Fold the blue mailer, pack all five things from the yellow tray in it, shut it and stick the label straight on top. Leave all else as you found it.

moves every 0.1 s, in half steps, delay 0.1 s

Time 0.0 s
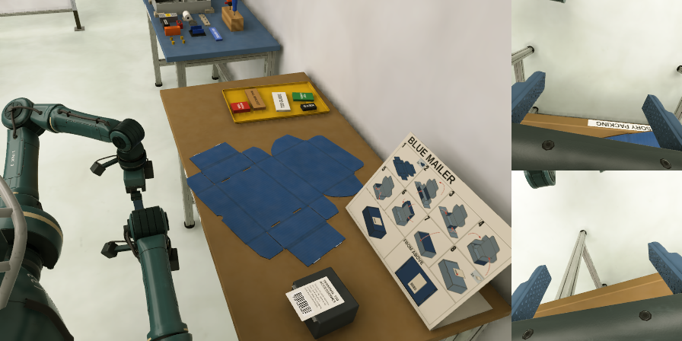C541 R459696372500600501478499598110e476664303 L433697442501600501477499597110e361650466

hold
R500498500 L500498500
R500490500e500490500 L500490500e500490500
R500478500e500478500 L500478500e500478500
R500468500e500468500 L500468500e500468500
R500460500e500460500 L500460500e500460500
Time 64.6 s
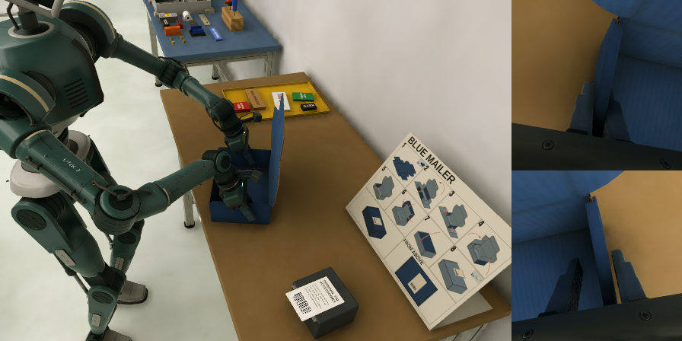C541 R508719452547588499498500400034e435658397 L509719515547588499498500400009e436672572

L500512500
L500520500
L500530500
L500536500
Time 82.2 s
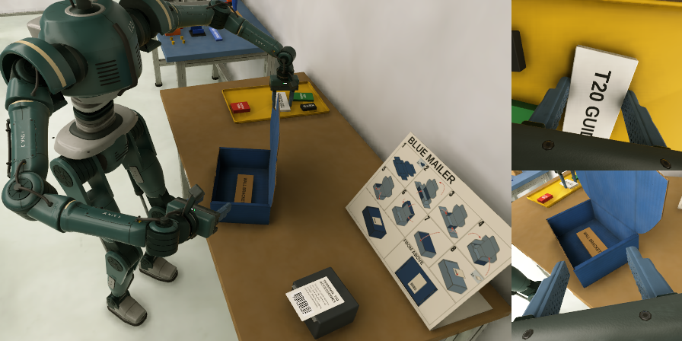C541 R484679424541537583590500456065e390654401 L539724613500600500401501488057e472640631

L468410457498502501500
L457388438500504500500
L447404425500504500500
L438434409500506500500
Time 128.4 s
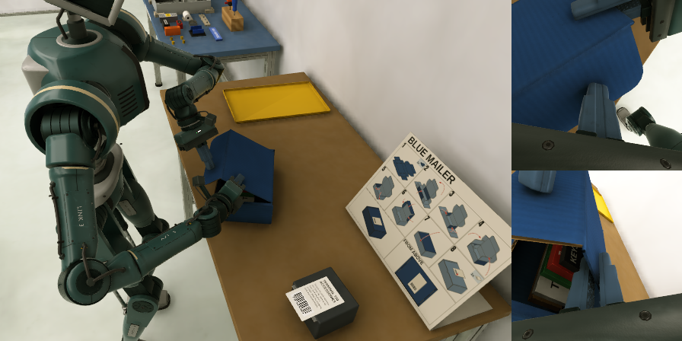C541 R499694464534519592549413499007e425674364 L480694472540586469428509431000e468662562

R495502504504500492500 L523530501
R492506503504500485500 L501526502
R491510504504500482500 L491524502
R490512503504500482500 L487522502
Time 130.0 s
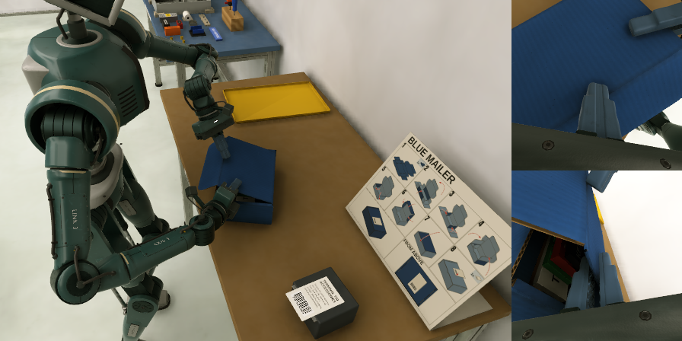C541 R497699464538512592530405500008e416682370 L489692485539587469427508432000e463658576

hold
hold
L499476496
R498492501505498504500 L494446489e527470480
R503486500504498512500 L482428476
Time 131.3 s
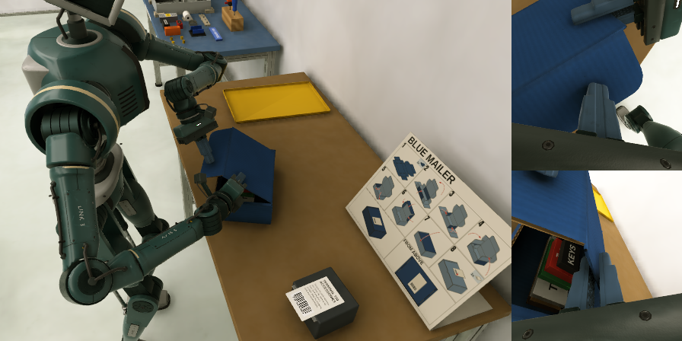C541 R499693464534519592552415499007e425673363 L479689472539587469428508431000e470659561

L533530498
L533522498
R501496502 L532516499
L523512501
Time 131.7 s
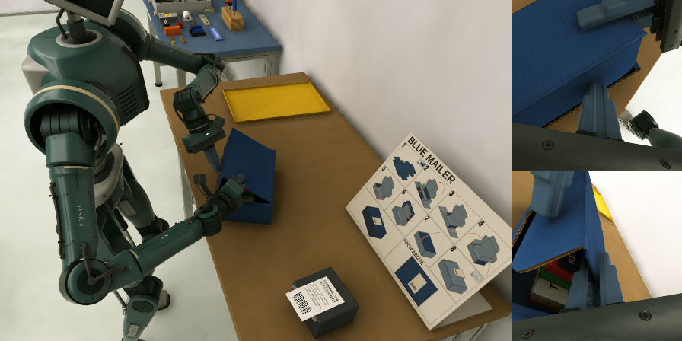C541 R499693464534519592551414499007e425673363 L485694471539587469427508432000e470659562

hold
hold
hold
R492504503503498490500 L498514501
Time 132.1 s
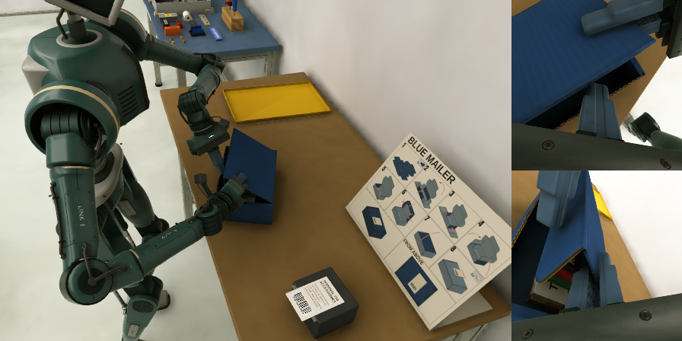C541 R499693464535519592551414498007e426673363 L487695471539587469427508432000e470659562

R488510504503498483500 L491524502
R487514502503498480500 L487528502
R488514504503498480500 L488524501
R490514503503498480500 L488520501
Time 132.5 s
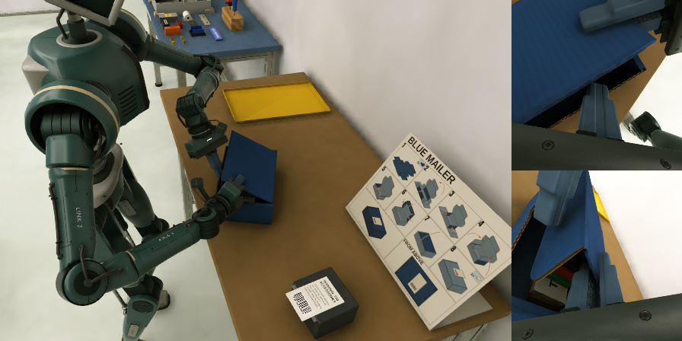C541 R498696464537516592542409499007e420678366 L484699471539587469428508432000e468662562

R490516503503498480500 L487518502
R491516502503498480500 L486514501
R491516502503500483500e465534533 L488508501
R493512500502500489500 L496502501
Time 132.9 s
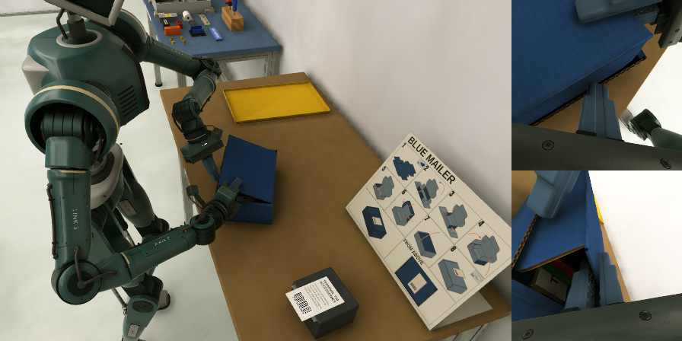C541 R497699464538511592529404500008e415684371 L481703472539587469428508432000e467664562

L498500501
hold
L500500500
L498496504
L487472522
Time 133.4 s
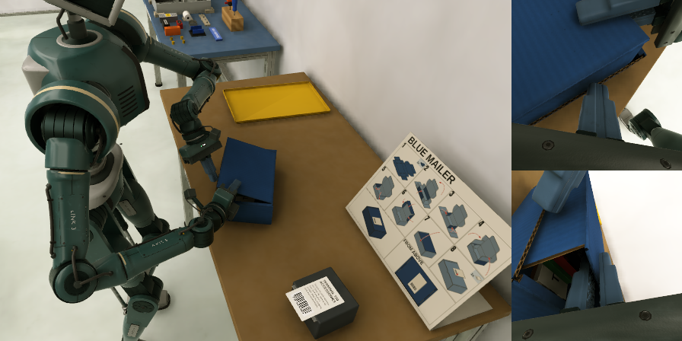C541 R496700464538510592526404500008e414685372 L481703472539587469428508431000e466664563

L481446541e502468536
R498500501 L493430545
L518430539
L545458531
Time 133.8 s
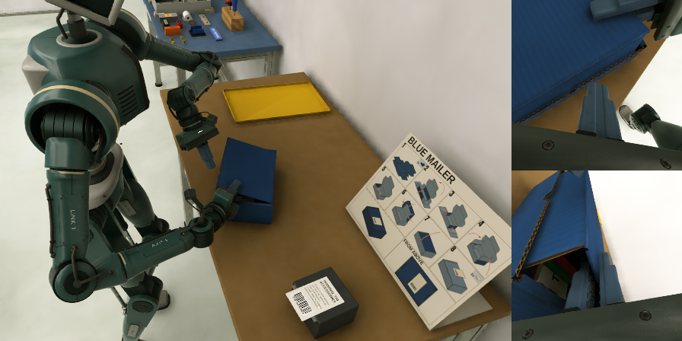C541 R496700464538510592526403500008e414685372 L479692479540587469428508431000e467657570

L564494530
L554522520
L531530512
L511524504
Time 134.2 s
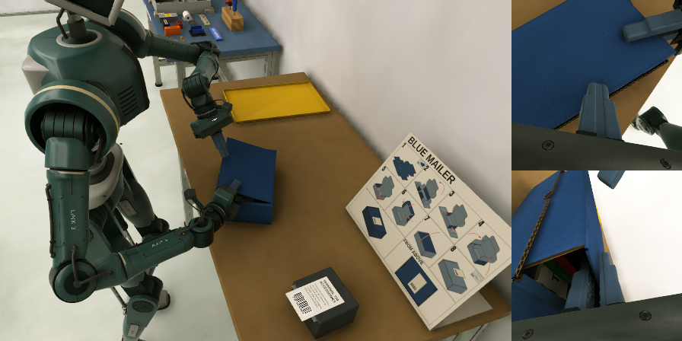C541 R496700464538511592526404500008e414684372 L490691484539587469428508431000e465655575

R498500501504500499513 L501514502
hold
hold
hold
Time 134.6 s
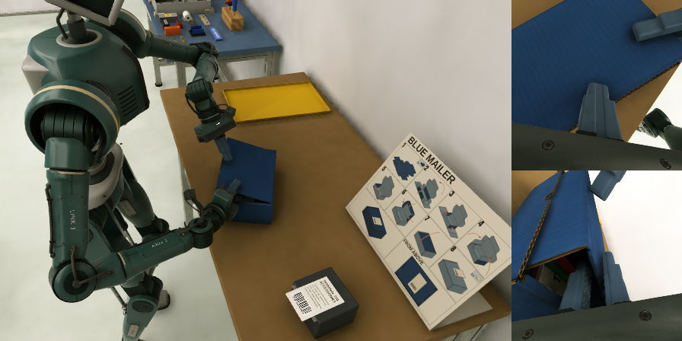C541 R496700464538509592526403499021e413685373 L490694485539587469428509431000e464656576

R499498496
R489496476e476502501
R480494453e452502503
R475494439e444498502
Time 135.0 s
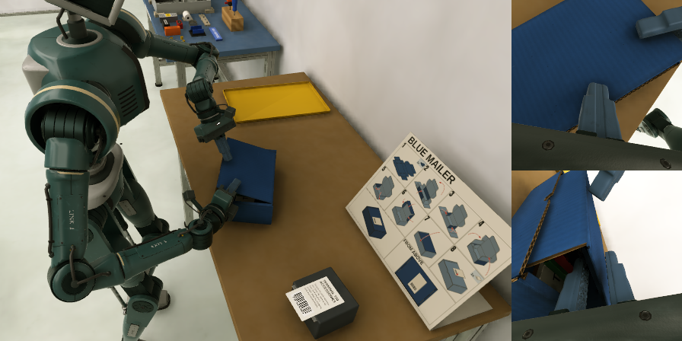C541 R495700461538509592526403499021e408685373 L490694485539587469428508431000e464656576

R477492438500500500509e448494501
R478482437e451494501 L498508501
R483468436501502504500e458484491 L496516501
R493458436504510529500 L494528502
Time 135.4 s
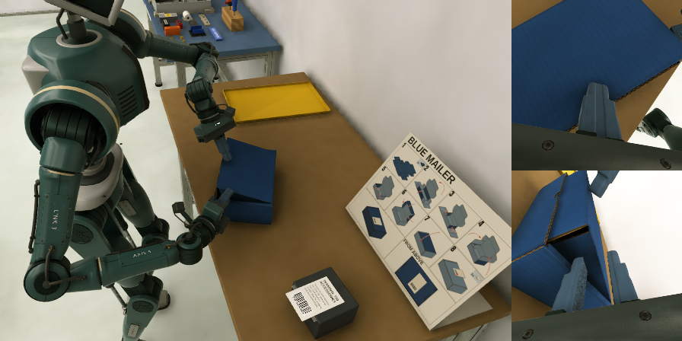C541 R490697447538509592526404499030e397683372 L490694485539587469428509431000e464657576

R506452441509518556500 L493536500
R522460446512526573500 L493540500
R538472450514528579500 L493536500
R547486453514530579500 L496532501
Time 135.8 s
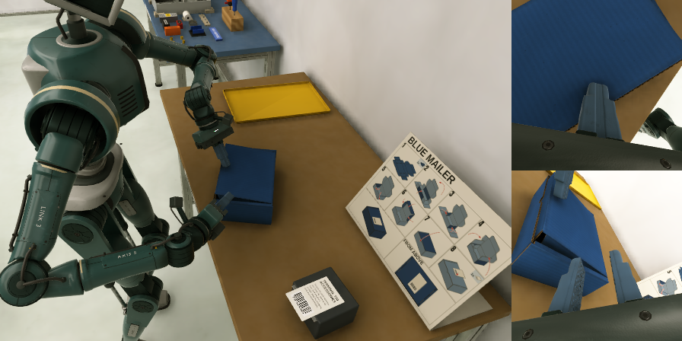C541 R492688435545521587561422487030e400666357 L489702485540587469428509431000e461661576

R554494455512530581500 L496528501
R555502457513528582500 L498518501
R558504457515530581500e573432478 L500500503
R558504457518532579500e558470494 L495464514500506503500
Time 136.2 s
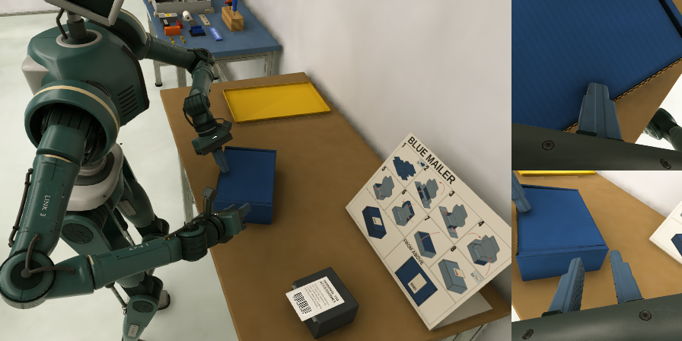C541 R503687426545540580589470466030e416647348 L488705485540586469428509431000e460662577

R558504457521534576500e546502506 L495426531498514501500
R556504458528536571500 L512416551496524501500
R555504460535542568500 L533432565495532504500
R556504461537544564500 L556456573495534504500
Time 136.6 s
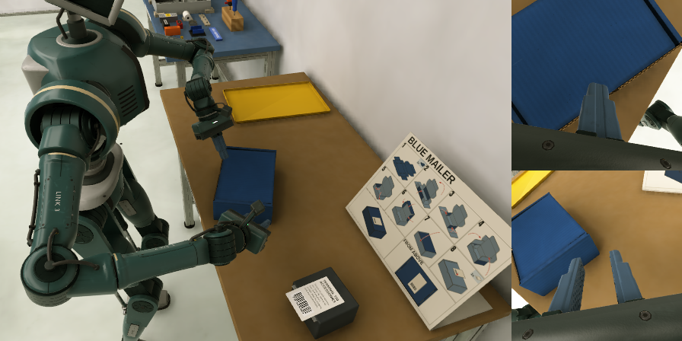C541 R515688417541549577579525443030e424649350 L489692493534586463420507441000e456650589

R558504460537544564500 L569474576494534502500
R559504459537544564500 L575482579493534500500
R556504458539544563500 L575484579493534500500
R556504458538544562500 L574486577494536502500
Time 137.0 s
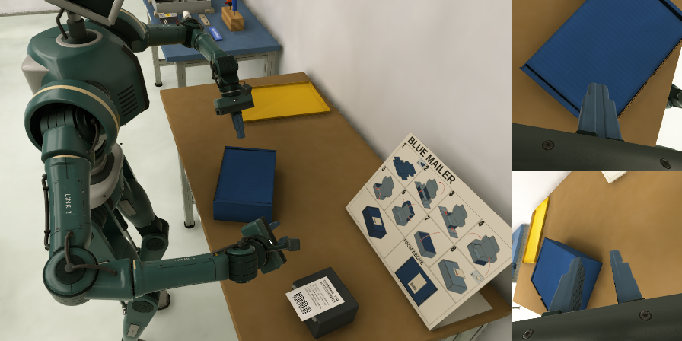C541 R527689408543547577536569437030e431653353 L503686509523585452408504462000e449643598

R555504460536544563500 L574486577494536502500
R551504465533540558500 L574486577494536502500
R543504471527532547500 L569486573496532501500
R524502482516518528500 L554488557496526501500
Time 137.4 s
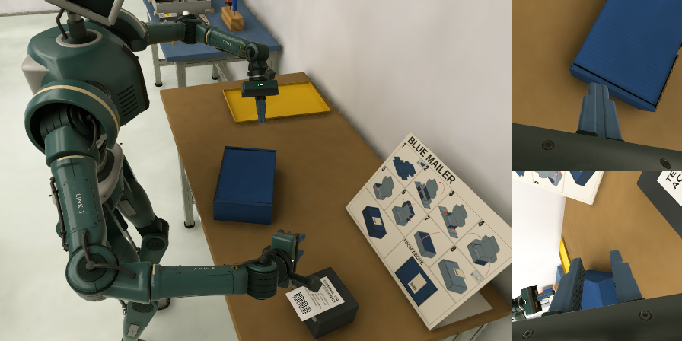C541 R538689400546547575485588455030e439654356 L519684526508583445401500486000e452642596

L537492540498518501500
L520496520500510500500
R500500500 L508500507
hold
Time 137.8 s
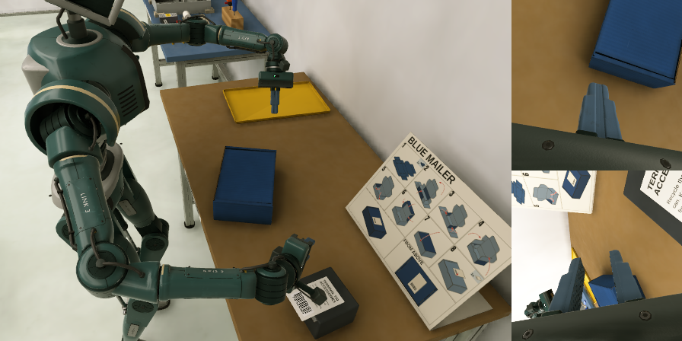C541 R540690399546547575475588460030e440654357 L525682533501582443400500497000e456641593

hold
hold
hold
B500499499
B501495498
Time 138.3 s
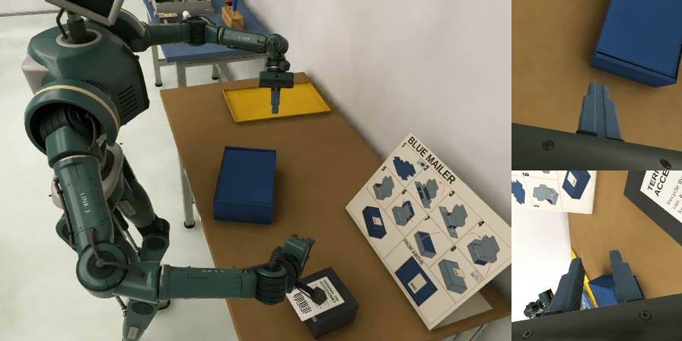C541 R540690399547547575476588460030e440654356 L525682533501582443400500497000e456641593

B502488497
B503481495
B503475493
B504470492
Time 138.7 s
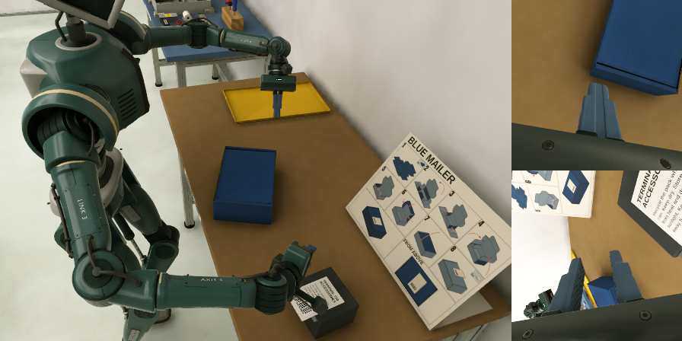C541 R540690390548547574475588460030e440654349 L528682524501582443400500499000e459641585

B504467491
B505465490
B505464490
B505464490
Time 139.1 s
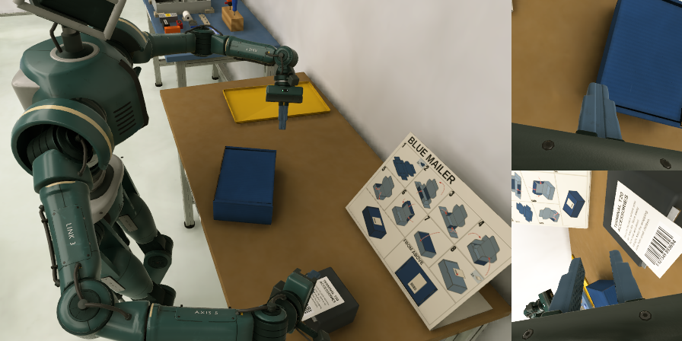C541 R540690369550547573474588461030e439654334 L532682504499582443400500502000e464641569

R500500500 B505465490
B505468491
B504472492
B503477494
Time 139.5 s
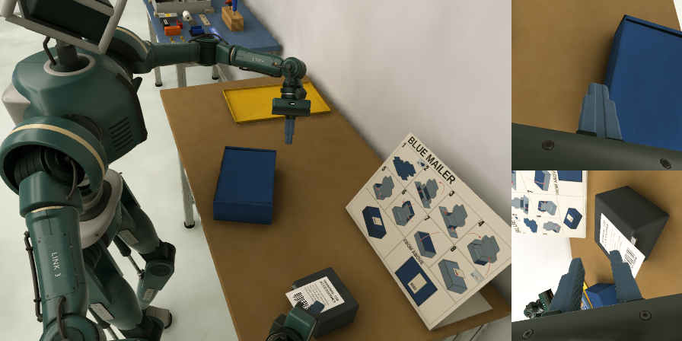C541 R540690354552547572473588462030e438654319 L535682489497582443400500504000e469641553

B502483495
R500498503500502500500 B502489497
hold
hold
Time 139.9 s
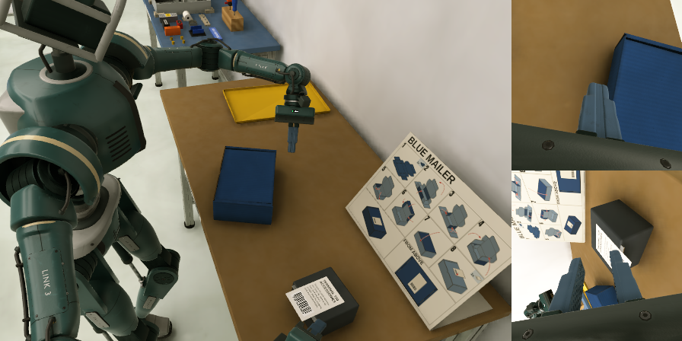C541 R540690347553547571472588463030e437654313 L536682482497582443400500505000e471641548

hold
hold
hold
R487530529519494489500
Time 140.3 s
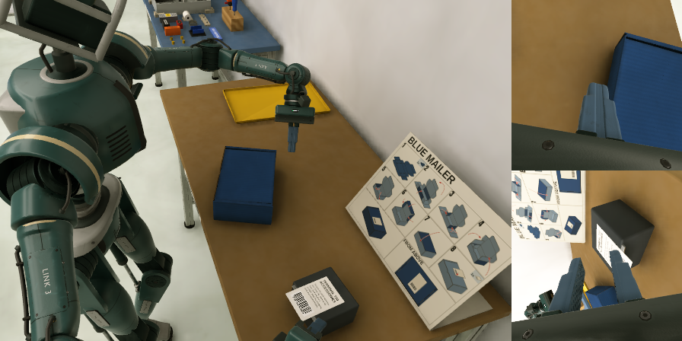C541 R540690348553547571472588462030e437654313 L536682483497582443400500505000e471641548

R471560559535488477500
R462578573543488474500
R467570569540490473500
R478558568527492483500
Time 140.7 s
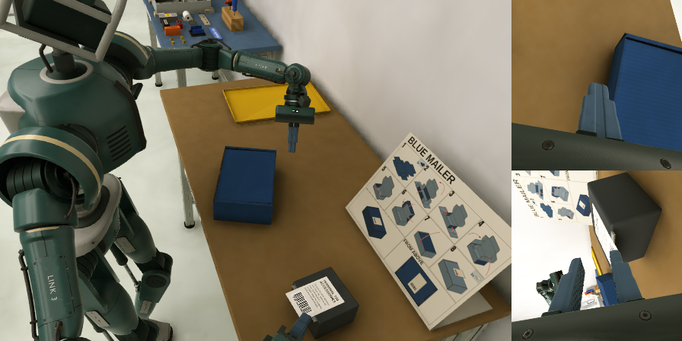C541 R533703361552517584491599486030e434671322 L536682483497582443400500505000e471641548

R495540564511496492500
R508522551
R514510539
R513502525500500500500
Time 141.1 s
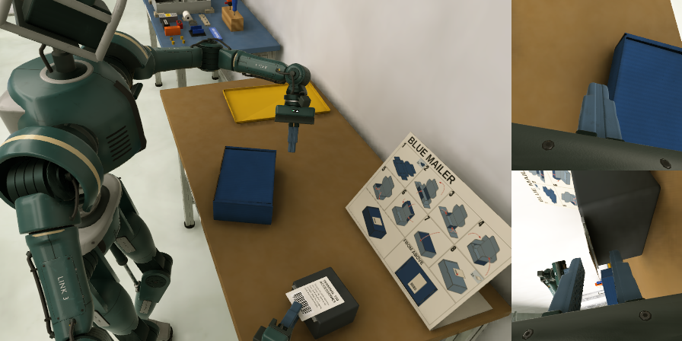C541 R534709372551511585495599491030e436677329 L536682483497582443400500505000e471641548

R507500512
hold
R502500499500500500470
hold
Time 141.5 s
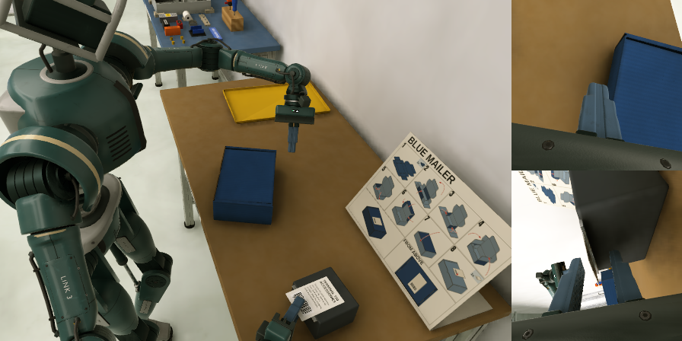C541 R535709374551510585495599491029e437678330 L536682483497582443400500505000e471641548

hold
hold
R500500500
hold
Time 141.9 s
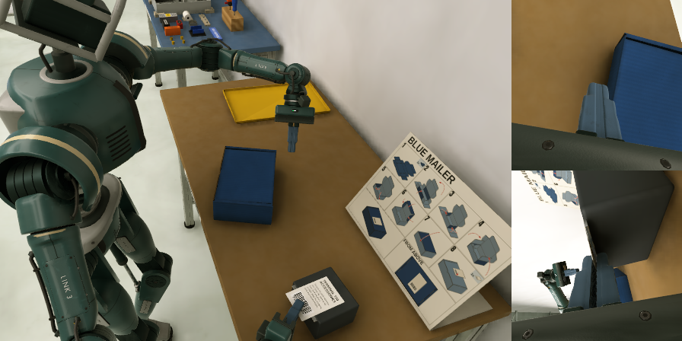C541 R535708374551510586495600491003e437678330 L536682483497582443400500505000e471641548

hold
hold
R490456483
R478412477498502501500
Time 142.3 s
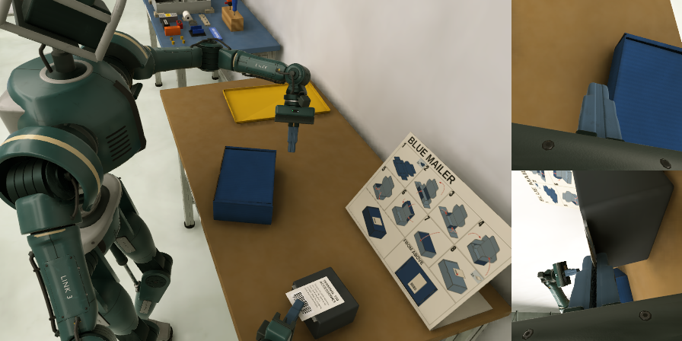C541 R534708373551512585493599491003e436677328 L536683483497582443400500505000e471641548

R471396514500506497500
R465420571501510492500
R472446617504512489500
R479474633506514491500
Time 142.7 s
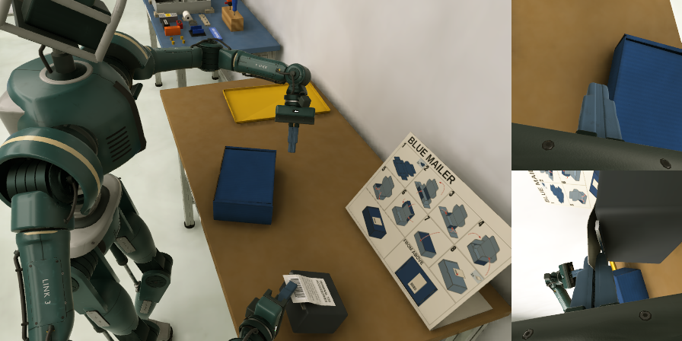C541 R529692384557513581492599490000e427671320 L536682482497582443400500505000e471641548

R480498634504516495500
R481498629503516498500
R479496630502516499500
R480496631500516500500
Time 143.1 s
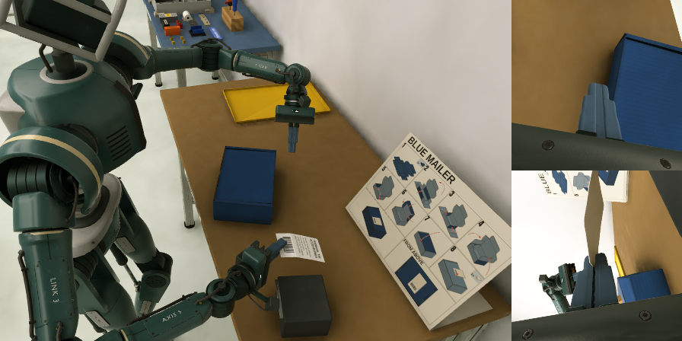C541 R524692415568510573493599493000e431675325 L536682483497582443400500505000e471641548

R481496629500516500500
R481498626500516500500
R481500629498516501500
R481500629498516501500
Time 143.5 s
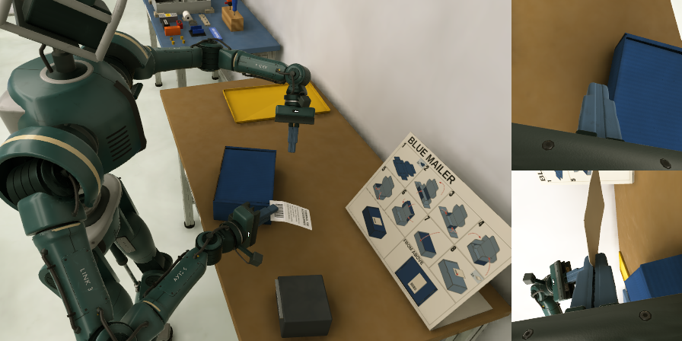C541 R521691439575510566492599494000e447678336 L536682483497582443400500505000e471641548

R482498627498516501500
R479498627500516500500
R481498616500516500500
R485498601500514500500
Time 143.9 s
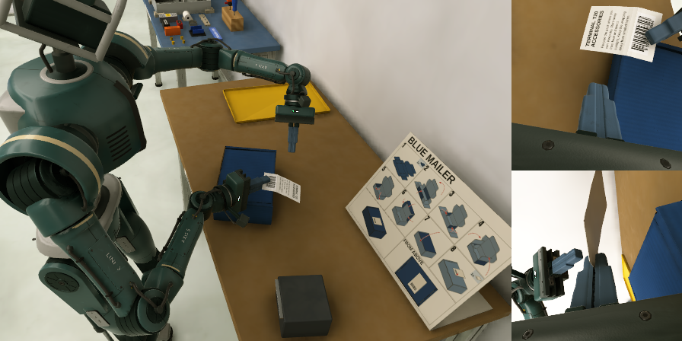C541 R517691465582510556491599494000e453688362 L536682483497582443400500505000e471641548

R491498569
R496500535500504500500
R497500510
R498500501
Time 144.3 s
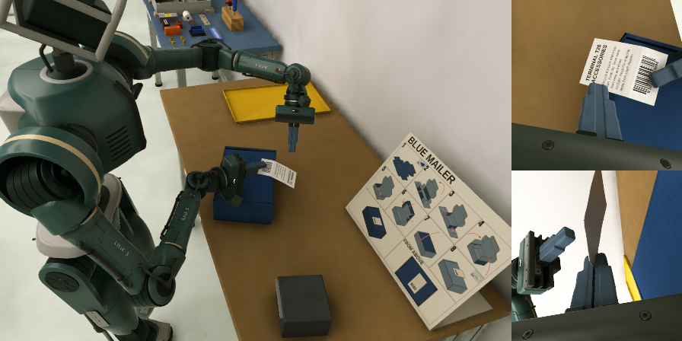C541 R516691474584510553491599495000e453691373 L536682483497582443400500505000e471641548

hold
hold
R500500500 B499501500
B491503501
B476507501
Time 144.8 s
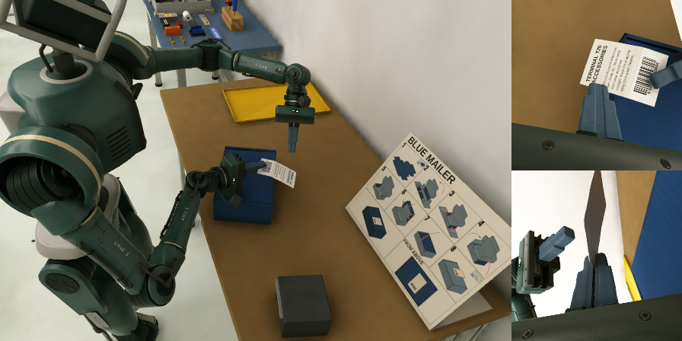C541 R516691474584510553491599495000e452691373 L535682483497582443400500505000e470641548

B461511502
B453513502
B455512502
B464510502
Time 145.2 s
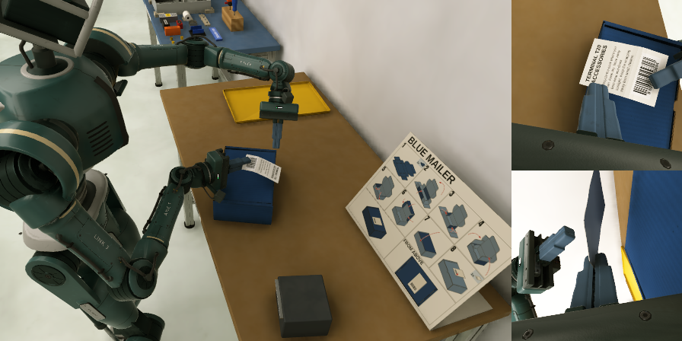C541 R499691480584510553491599494000e435691379 L519682489497582443400500504000e452641554

B480506501
hold
hold
hold
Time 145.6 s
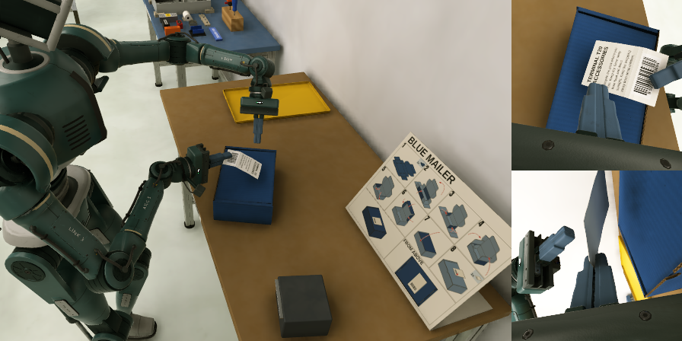C541 R491691483584510553491599494000e430691381 L511682491498582443400500504000e446641556

hold
hold
hold
R502504499 L502502499
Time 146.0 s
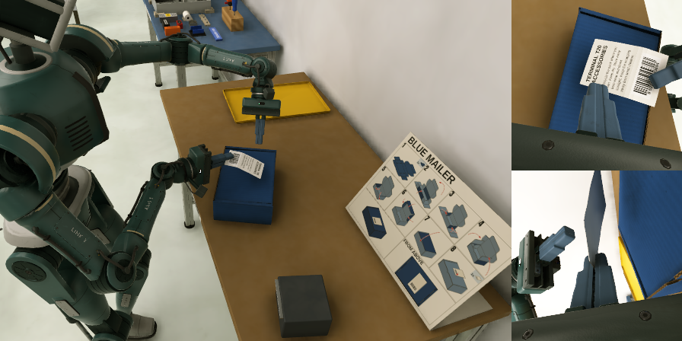C541 R492691483584510554491599495000e430691381 L512682491497582443400500504000e447641556

R503518500500494500500 L501510494
R503534500500490500500 L502524486
R504540499500488500500 L504548475500502500500
R504536499500490500500 L507564465
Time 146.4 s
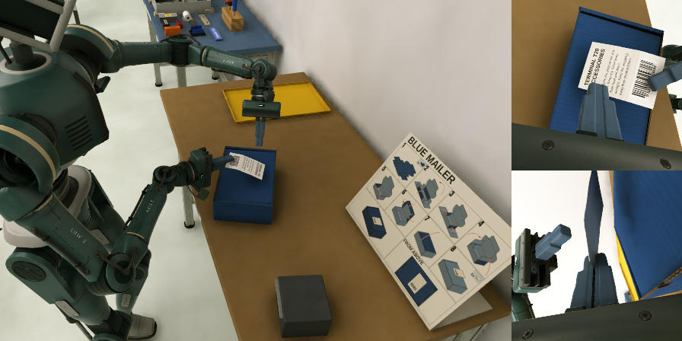C541 R492695483581510557492599494000e429691378 L512686489497582443400500504000e448644554

R506530501500490500500 L508568467500502500500
R504526502500492500500 L504562472
R503518500500494500500 L503552480
R500510500 L502540489
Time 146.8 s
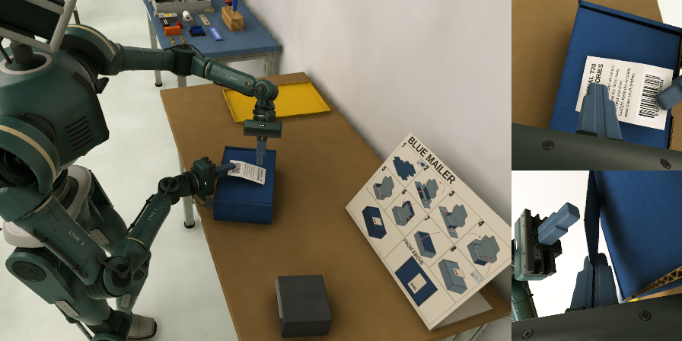C541 R493702483577510562492599494000e429691377 L513699483496582443400500506000e450649549

L501532494500502500500
R500502500 L500528497
L500518497
hold
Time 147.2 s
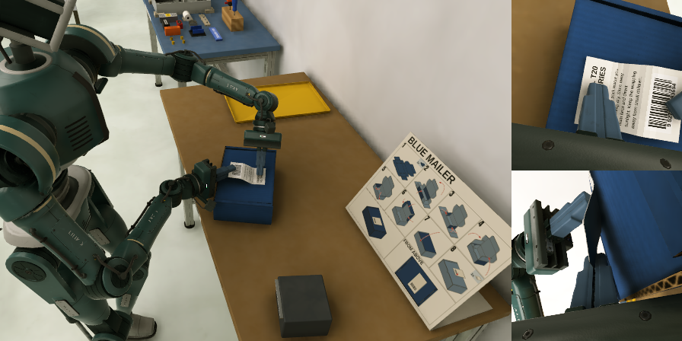C541 R494702483577510563492599494000e429691377 L514704481496582443400500507000e450651547

hold
hold
hold
R500498500500498500510
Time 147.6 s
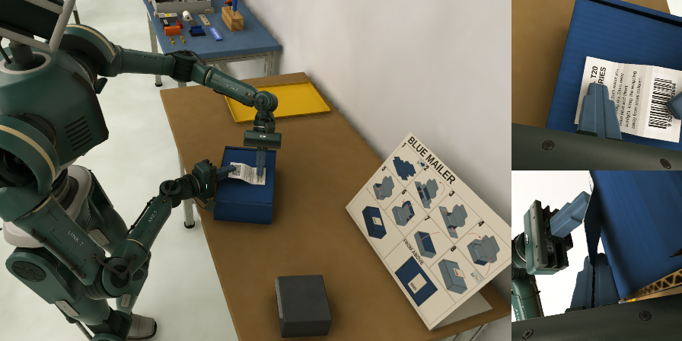C541 R493702483577510563492599494000e429691377 L514704481496582442400500507000e450651547

hold
hold
hold
L500514500
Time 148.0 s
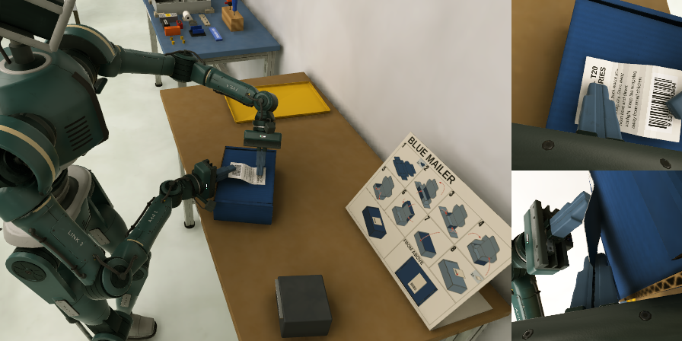C541 R493702483577510563492599494007e429691377 L514704481496582443400500507000e450651547

R503502500
hold
hold
R491500492
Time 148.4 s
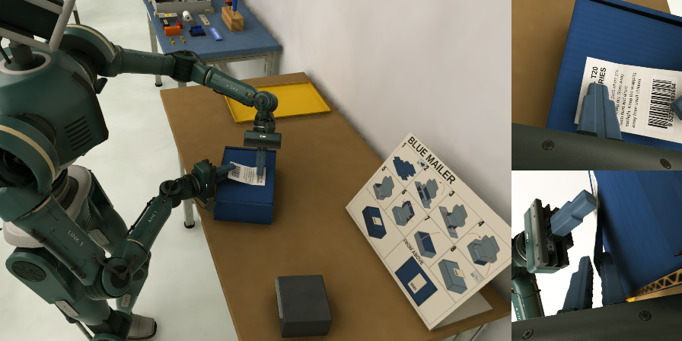C541 R493702483577510564492599494010e429691377 L514704481496582442400500507000e450651547

R472498476
R457496462 L494504502
R452492451500496500500 L484488502
R454488437500486500500e484480415 L470480503
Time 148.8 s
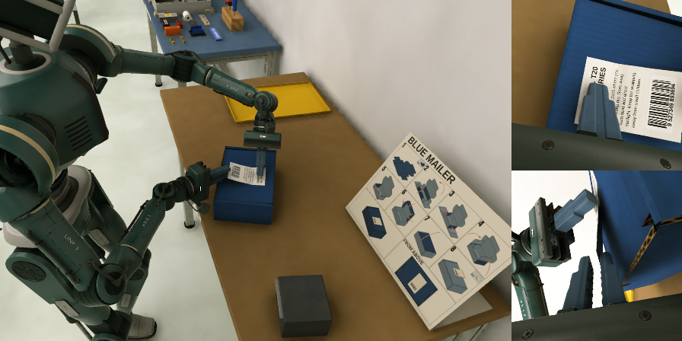C541 R487701477576510564492599494010e424691368 L513704481496582443400500507000e449651548

R455482419500476500500e489458387 L460484502
R466476403500470500500e485440375 L460504502
R481474397500468500500e471434380 L471522501
R496472396502466499540e454442397 L484526502
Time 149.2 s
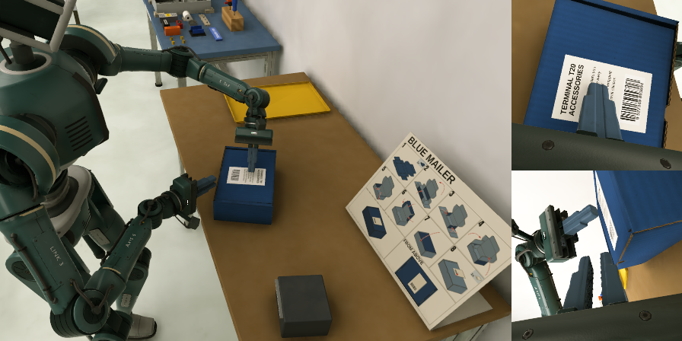C541 R478697459564511576493599492010e421680344 L505703482496582443400500507000e445651554

R502472399502466499540e430466425 L493520500
R504474398500468500540e416486450 L496514501
R504472395500468500540 L496516501
R506476411500472500538 L488506501
